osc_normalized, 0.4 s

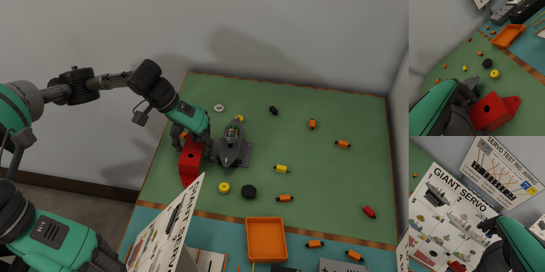R 486 -104 1053, 0 0 -100, 100 0 0, 96, tips 15 -12 123, 21 106 124, 4 106 125, -13 107 122, -28 104 102. L 534 334 847, 1 0 -100, -100 -1 -1, 35, tips 15 -12 124, 15 -81 125, 6 -43 73, -10 -40 62, -22 -39 58. Base. Camera 727 -357 1645, -16 67 -72, 98 22 -1

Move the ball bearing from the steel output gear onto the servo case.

[0.000, 0.000, 0.000, 0.000, 0.000, 0.000, -1.00, 0.000, 0.000, 0.000, 0.000, 0.000, 0.000, 0.000, 0.000, 0.000, 0.000, 0.000, 0.000, 0.000, 0.000, 0.000, 0.114, 0.042, 0.317, -0.001, 0.000, -0.001, 0.48, 0.002, -0.053, 0.000, 0.000, 0.053, 0.001, 0.000, 0.001, -0.006, 0.000, -0.011, 0.004, 0.004, 0.000, -0.007, 0.000, 0.000, 0.000]
